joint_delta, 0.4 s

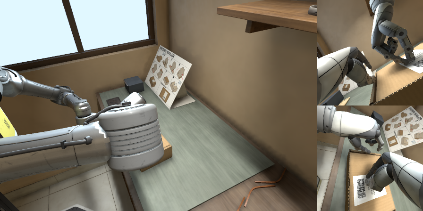R joints 90 39 -104 113 61 -38 46, 564 23 95, -9 -15 -98, 49 86 -18, 0, tips 17 39 132, 20 53 134, 7 48 69, -11 46 61. L joints 27 42 -53 133 147 81 -107, 580 127 111, 73 3 -68, -68 -3 -73, 14, tips 15 -30 134, 17 -72 135, 7 -47 80, -11 -44 71. Torso joints 731. Base. Camera 417 -585 690, 31 76 -58, 91 -42 -6

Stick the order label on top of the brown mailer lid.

R520468500397618531384500t506530485i505475484m500500501r500500501 L500500500499503500500520t497521502i500500500m500500499r500500499 T496 B500500500
